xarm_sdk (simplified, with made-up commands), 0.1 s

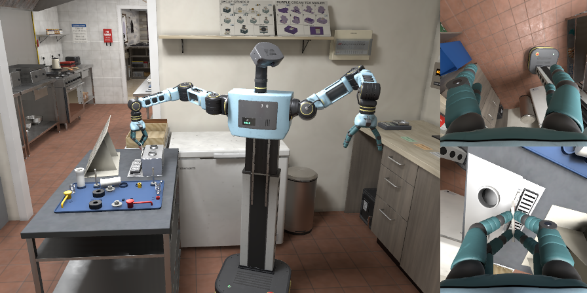R 75 -682 187, -5 6 -100, 68 -73 -7, 0, tips 19 -8 129, 19 6 130, -19 6 130, -19 -8 130. L 344 478 367, 0 0 -100, 0 -100 0, 112, tips 19 66 131, 19 -66 131, -19 -66 131, -19 66 131. Base. Camera 1867 301 820, -91 -26 -31, -27 96 1
right.set_servo_cartesian([74.8, -682.2, 187.3, -175.7, -0.1, 42.7])
right.set_gripper_position(0)
right.move_thumb(18.5, -7.8, 129.1)
right.move_index(18.6, 6.2, 130.4)
right.move_middle(-18.6, 6.3, 130.4)
right.move_ring(-18.6, -7.8, 130.0)
left.set_servo_cartesian([344.4, 478.4, 367.4, 179.9, 0.1, 0.0])
left.set_gripper_position(850)
left.move_thumb(18.6, 66.1, 131.0)
left.move_index(18.6, -66.1, 131.0)
left.move_middle(-18.6, -66.1, 131.0)
left.move_ring(-18.6, 66.1, 131.0)
base.move(0.0, 0.0, 0.0)

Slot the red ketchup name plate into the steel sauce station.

right.set_servo_cartesian([13.3, -700.3, 187.3, -174.7, 0.4, 30.7])
right.move_thumb(18.5, 16.6, 113.4)
right.move_index(18.6, -31.8, 98.2)
right.move_middle(-18.6, -31.9, 98.0)
right.move_ring(-18.6, 29.8, 99.1)
left.set_servo_cartesian([344.2, 478.3, 367.6, 179.9, 0.1, 0.0])
base.move(-0.1, 0.0, 0.0)
